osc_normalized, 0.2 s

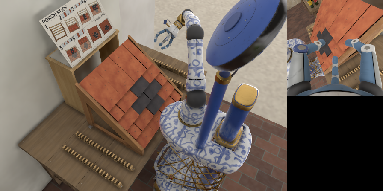R 441 -286 1135, 33 78 -53, 50 -62 -61, 60, tips 0 -38 147, 32 19 146, -33 19 146. Base. Camera -151 847 2173, 34 -53 -78, -85 -53 -1

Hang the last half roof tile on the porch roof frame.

[-0.136, 0.004, 0.074, 0.000, 0.000, 0.000, 0.16, 0.000, 0.000, 0.000, 0.000, 0.000, 0.000, 0.000, 0.000, 0.000, 0.000, 0.000, 0.000]
